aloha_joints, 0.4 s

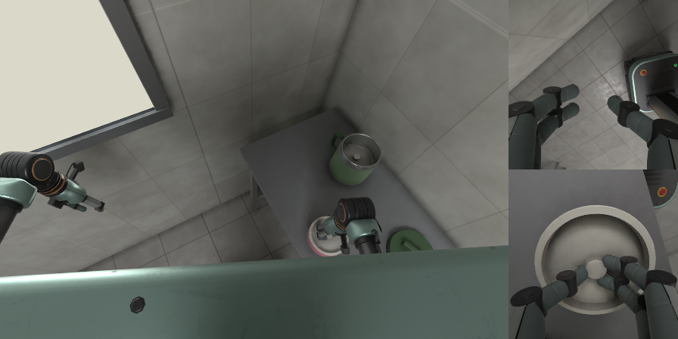R joints -20 5 99 5 -79 -89, 294 -264 829, 0 0 -100, 0 100 0, 11, tips 0 -14 143, 12 17 146, -12 11 145. L joints -9 45 99 45 -88 80, 382 451 969, 0 0 -100, -29 -96 0, 31, tips 0 25 145, 12 -24 146, -12 -23 146. Torso joints 916. Base. Camera 118 -4 1657, 46 -3 -89, -6 -100 0
[-0.152, 0.792, 1.732, 0.779, -1.534, 1.392, 0.25, 0.000, 0.025, 0.145, 0.012, -0.024, 0.146, -0.012, -0.023, 0.146, -0.351, 0.091, 1.727, 0.089, -1.376, -1.555, 0.09, 0.000, -0.014, 0.143, 0.012, 0.017, 0.146, -0.012, 0.011, 0.145, 0.916, 0.000, 0.000, 0.000]

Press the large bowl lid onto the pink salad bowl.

[-0.150, 0.789, 1.730, 0.776, -1.534, 1.389, 0.25, 0.000, 0.025, 0.145, 0.012, -0.023, 0.146, -0.012, -0.023, 0.146, -0.233, 0.203, 1.874, 0.197, -1.635, -1.509, 0.00, 0.000, 0.011, 0.130, 0.012, -0.007, 0.136, -0.012, -0.009, 0.136, 0.916, 0.000, 0.000, 0.000]
